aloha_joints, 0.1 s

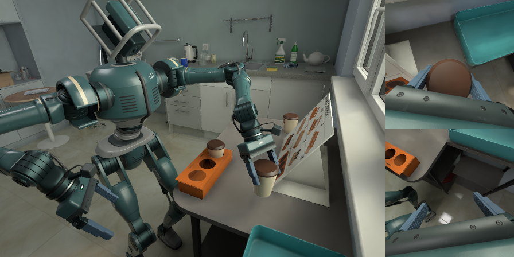R joints 61 93 -68 120 -73 53 -36, 398 -320 165, 32 47 -82, 83 -56 0, 110. L joints 96 25 -105 81 -105 56 48, 626 85 153, 49 -13 -86, -27 -96 -1, 82. Torso joints 353. Base. Camera 837 -448 589, -63 64 -44, 73 68 -5
[1.673, 0.432, -1.840, 1.414, -1.841, 0.978, 0.836, 0.74, 1.068, 1.617, -1.194, 2.094, -1.272, 0.927, -0.623, 1.00, 0.353, 0.000, 0.000, 0.000]

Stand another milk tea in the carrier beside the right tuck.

[1.715, 0.440, -1.865, 1.583, -1.938, 1.091, 1.172, 0.71, 1.067, 1.618, -1.196, 2.095, -1.274, 0.924, -0.623, 1.00, 0.354, 0.000, 0.000, 0.000]
